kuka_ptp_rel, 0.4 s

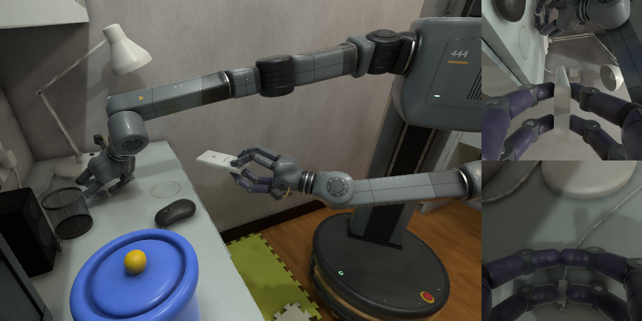R joints 72 58 -72 13 -128 59 -19, 560 -960 778, -6 -62 -79, -97 23 -11, 0, tips 22 -9 156, 22 7 156, -22 13 156, -22 -13 156. L joints 53 -18 -98 56 8 22 -133, 431 -567 867, -13 -99 0, 0 0 100, 10, tips 22 14 175, 22 -15 175, -22 -15 175, -22 14 175. Torso joints 538. Camera 1003 -376 1218, -83 -27 -49, -32 95 2

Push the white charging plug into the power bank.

R: PTP_REL {A1 -2.29, A2 6.27, A3 -1.00, A4 12.21, A5 1.37, A6 4.21, A7 6.05}
L: PTP_REL {A1 -0.01, A2 0.10, A3 0.05, A4 0.18, A5 -0.04, A6 -0.08, A7 -0.02}
L: GRIP(0.0)
